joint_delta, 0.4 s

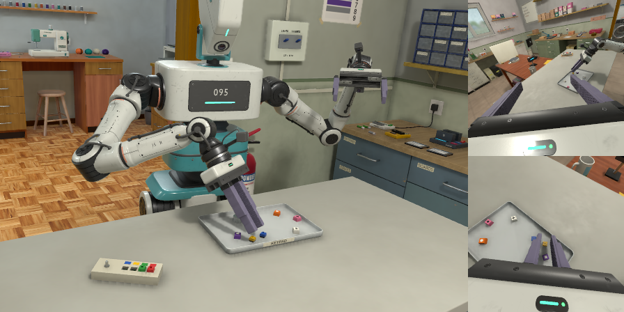R joints 57 33 -52 108 52 -78 23, 566 -71 47, 51 36 -78, 58 -81 0, 24. L joints -4 55 68 126 -67 88 -15, 358 361 308, 76 -58 -30, -62 -78 -6, 128. Torso joints 344. Base. Camera 1401 -536 518, -86 41 -30, 41 91 7

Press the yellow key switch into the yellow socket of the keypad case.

R479504493496486524492500
